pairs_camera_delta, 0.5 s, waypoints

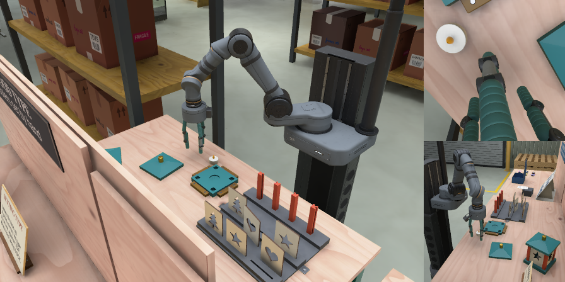R -64 20 1550, 4 84 54, -57 47 -68, 66. Base. Camera 914, -3 -84 -54

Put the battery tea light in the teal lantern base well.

position x=+27 y=+15 z=-12 rotation rx=+0.7 ry=+21.7 rz=+14.6 grip=+1 | base forward=+0 left=+0 turn_left=+0.0
